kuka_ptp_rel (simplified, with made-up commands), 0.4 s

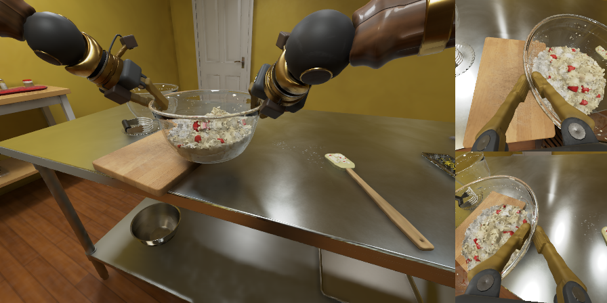R joints 89 1 75 83 33 44 -76, 575 171 164, 66 50 -56, 33 -86 -39, 4. L joints 151 69 2 116 29 17 -75, 515 411 162, 75 -14 -64, 12 -93 35, 4. Torso joints 512. Camera 175 44 283, 78 41 -48, 46 -89 -1

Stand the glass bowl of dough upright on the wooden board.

R: PTP_REL {A1 -2.73, A2 -12.75, A3 1.40, A4 -13.34, A5 2.04, A6 -0.27, A7 -3.32}
R: GRIP(0.0)
L: PTP_REL {A1 12.27, A2 -0.76, A3 -18.22, A4 -7.59, A5 -0.76, A6 -12.98, A7 -1.86}
L: GRIP(0.0)
SET_torso({t1 0.8})
